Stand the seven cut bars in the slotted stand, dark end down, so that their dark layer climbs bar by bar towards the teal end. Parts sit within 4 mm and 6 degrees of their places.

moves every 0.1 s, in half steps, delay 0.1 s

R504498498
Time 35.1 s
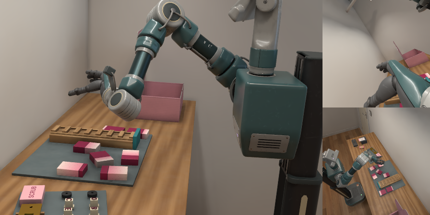C516 R446578577408516537530466589096t515488623i521606624m504606625r487607622l472604602e509525587

R504496498
R501486497e499488498
R501472497e497474499
R503458496e497462499
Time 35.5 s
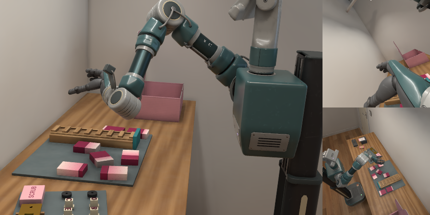C516 R445576577408516537530466589096t515488623i521606624m504606625r487607622l472604602e510523587

R504450498e501456502
R504446498e503454501
R502450499e503456501
R502458499e499462498
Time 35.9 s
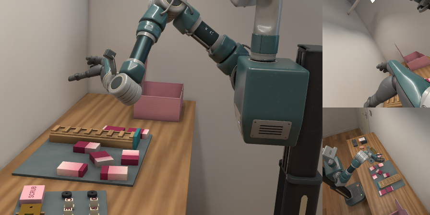C516 R446565577408516537530466589096t515488623i521606624m504606625r487607622l472604602e510514587

R501460497e497464499
R503460496e497462499
R504458498e497460499
R504456498e497458499
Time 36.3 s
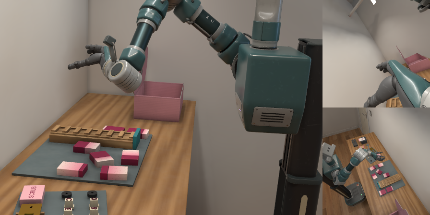C516 R445556577408516537530466589096t515488623i521606624m504606625r487607622l472604602e510505587

R503456496e497458499
R503456496e499460498
R503460496e499462498
R502460499e497462499
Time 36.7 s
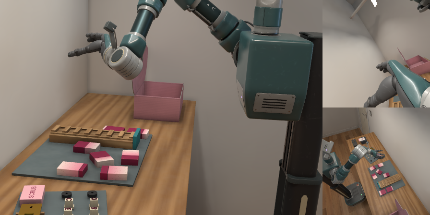C516 R446547577408516537530466589096t515488623i521606624m504606625r487607622l472604602e510496587

R502468499e494466497
R504480498e494478497
R503492496
hold
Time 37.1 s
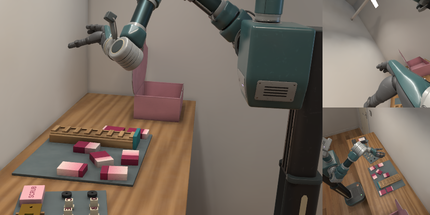C516 R446542577408516537530466589096t515488623i521606624m504606625r487607622l472604602e509488586

hold
hold
hold
B500500502
B498502511
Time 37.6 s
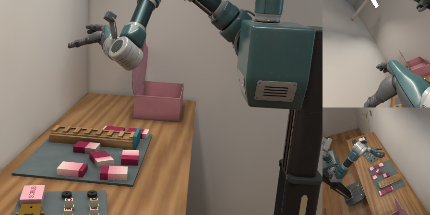C516 R446542577408516537530466589096t515488623i521606624m504606625r487607622l472604602e510488586

B496505526
B493508542
B491510554
B489511563
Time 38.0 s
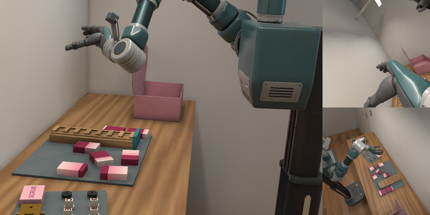C516 R445542562405516529522466591096t515488623i521606624m504606625r487607622l472604602e509488579

B488512570
B487513574
B488513573
B489512569
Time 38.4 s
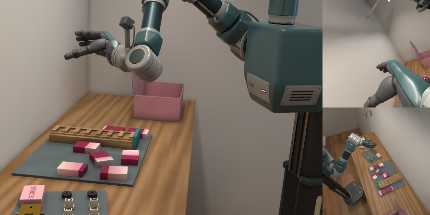C516 R451542526402516508502466594096t515488623i521606624m504606625r487607622l472604602e509488556

B490510562
B491509552
B493507539
B496505525
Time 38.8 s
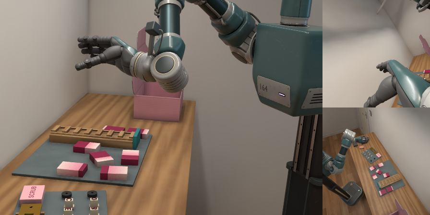C516 R461542497402516491486466593096t515488623i521606624m504606625r487607622l472604602e513488536

B498502511
hold
hold
hold
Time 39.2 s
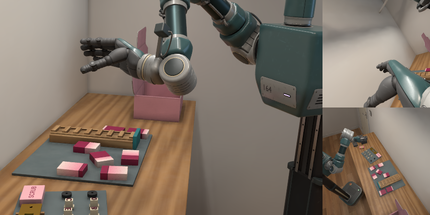C516 R463542492402516488483466592096t515488623i521606624m504606625r487607622l472604602e515488531

hold
hold
hold
hold
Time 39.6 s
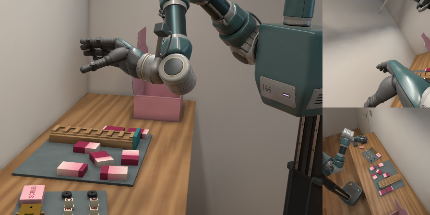C516 R463542492402516488483466592096t515488623i521606624m504606625r487607622l472604602e515488531

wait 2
Ri501500500r500492501l500499501
Ri502500500m501500500r500462496l502480507
Rm502500500r502437471l505448499
Ri502500500m502500500r502445450l507437472
Rr502472451l505457452
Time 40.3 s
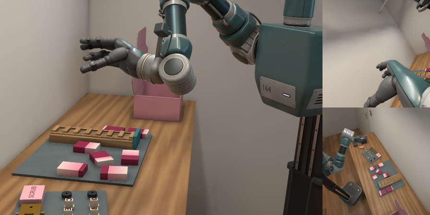C516 R463542492402516488483466592096t515488623i523605624m505606625r487568617l474582609e515488531

Rr501494471
Rl500500481
Rr500501497
R500504504500500498500t500505501i500492501m500494500r500501499l501500498
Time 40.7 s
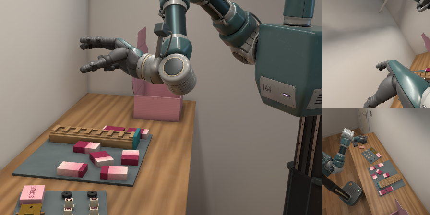C516 R463542492402516488483466592096t515488623i524605624m506606625r490540568l478539562e515488531

R494514512500502496500t500511501i500486501m500489500
R486528524500506488500t500511501i500486501m500488500
R480538532500510476500t500511500i500496500m500489500
R476546540500514464500t500505500i500497500m500495500
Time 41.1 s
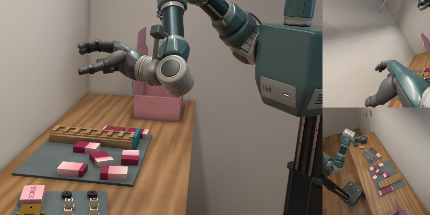C516 R462545495403520490484466593082t515497624i524592626m506597625r490540567l479539560e513489533

R472554548502520456500t500502500i500501500m501500500
R468564556502522450500t500507501i500495500m500497500r500500499l500500499
R466572560502522446500t500502500i500499500m500498500
R464578564502522448500t500505500e454546558
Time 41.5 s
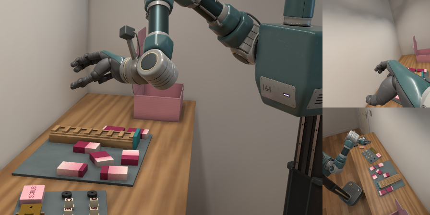C516 R455558505413549503486470594074t515503624i524591626m506592625r490540566l479539560e506493542

R464580566500522450500t500509500i500497500m500495500r500500498l500500498e450560562
R463582568498522452500t500498500i500500499m500499500r500500501l501500500e458560558
R465584568498520452500t500496500r500500501
R467584568496520454500i500502500m500502500l500500501
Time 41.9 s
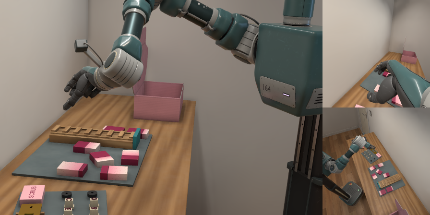C516 R448576520439577516492474596062t515510625i524587625m506587625r490540565l479539559e497503555

R468584568494520454500
R467584570492518456500m500501500
R467582568490518456500e478576536
R469580568488518456500e482582534
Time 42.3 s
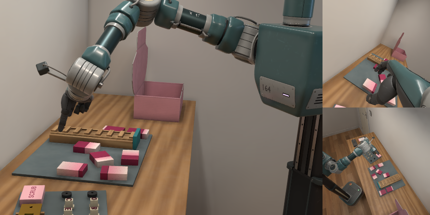C516 R441596535471594519498479598070t515504625i524589625m506589625r490540566l478539560e492516563

R473580568486518458500
R478574562482514460500
R484564554480512464500
R490552546482510470500
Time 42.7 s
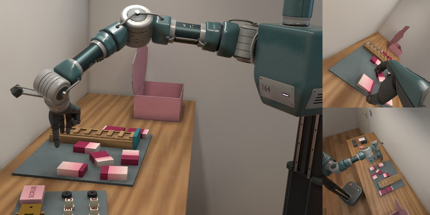C516 R436613549505599511505489599070t515504625i524589625m506589625r490540566l478539560e488532569

R494544538486506476500
R498536530490502484500
R502528522494502490500
R502518516
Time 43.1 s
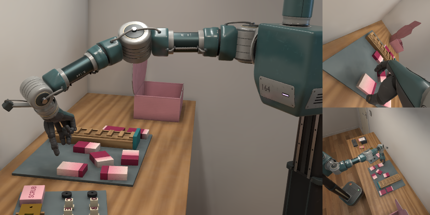C516 R434624558524597499509499600070t515504625i524589625m506589625r490540566l478539560e488543568

hold
hold
hold
hold
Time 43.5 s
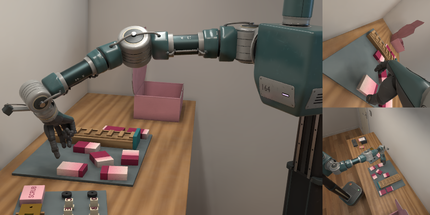C516 R434626560526597498510499599070t515504625i524589625m506589625r490540566l478539560e488545568

hold
R508496500498500500500
hold
R506496500
hold
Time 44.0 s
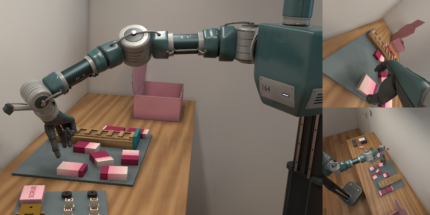C516 R434626560526597497510500599070t515504625i524589625m506589625r490540566l478539560e488544569

hold
R510510498502500500500
R516524500
R518536500
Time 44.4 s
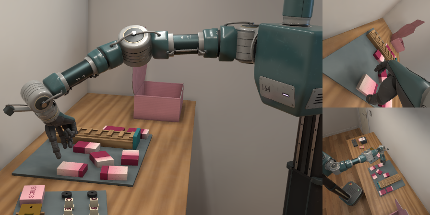C516 R435628559526596498510499599070t515504625i524589625m506589625r490540566l478539560e488545569

R514538500500502502500
R510538500
R506534500
R506528500
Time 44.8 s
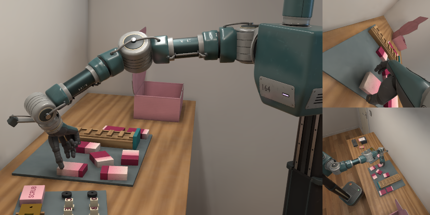C516 R437636560526597498511500599070t515504625i524589625m506589625r490540566l478539560e489549569

R504522500t500502500i500497500m500497500
R504516500t500507500i500492500m500492500
R504510500t500511500i500488500m500488500
Rt500511500i500490500m500490500
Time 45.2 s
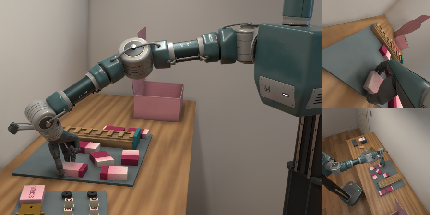C516 R437641560526597498511500599062t515508625i524584625m506584625r490540566l478539560e489553566

Rt500503500i500495500m500495500
Rt500503500i500499500m500499500
Rt501513498i499495499m500495498r500500497l501501498
Rt501523497i499491499m500491498
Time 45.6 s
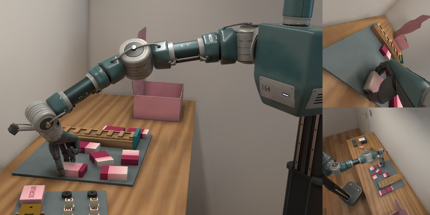C516 R437641560526597498511500599054t515510625i524580626m506580626r490540566l478539560e490554566

Rt501524496i499490498m500490497r500500497l501500497
Rt501524496i499487498m500487497r500500497l501500497
Rr500500497
R504494500r500500497l500500498
R504480502r500500497l500500498
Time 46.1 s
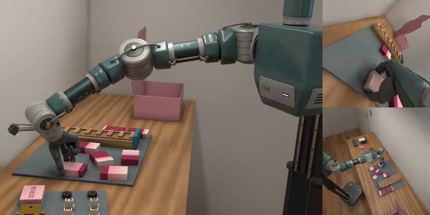C516 R437641560526597498511500599052t515513624i524579625m507579625r490540562l479540556e490554566

R504466506496498500500
R502460516486494500500r500501497l500501498
R500460526474492502500
R500462536460488504500
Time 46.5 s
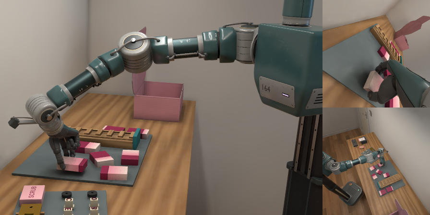C516 R437636561526596494509504600052t515513624i524579625m507579625r490540559l479540553e489548572

R500466540450486506500r500501499l500501498
R500468544444484512500
R498470548442484516500
R498470552444488522500r499501499
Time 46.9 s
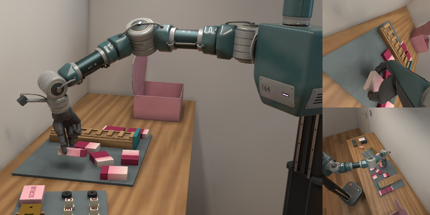C516 R436629569523590464498537593052t515513624i524579625m507579625r490542557l478541551e494540598

R498472556446490526500
R498472560448494532500
R496474566450498536500
R495474572454502540500
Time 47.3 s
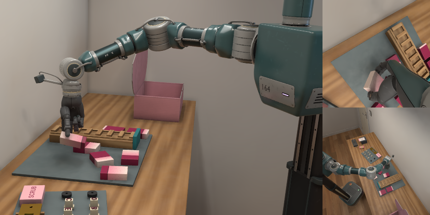C516 R434623579512572432481569570052t515513624i524579625m507579625r490542556l478541551e508540622

R495476576460508544500
R493476578468516548500
R493476578474522550500
R493480578482530550500
